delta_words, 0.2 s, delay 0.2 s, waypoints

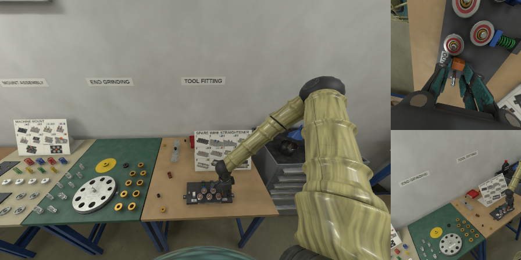R 191 773 428, 20 98 0, -3 0 100, 28. Base. Head -17 36. Camera 1698, 0 58 81, 100 0 0

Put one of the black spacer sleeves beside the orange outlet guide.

R up 12 near 1 close 1 B500500500 E501500
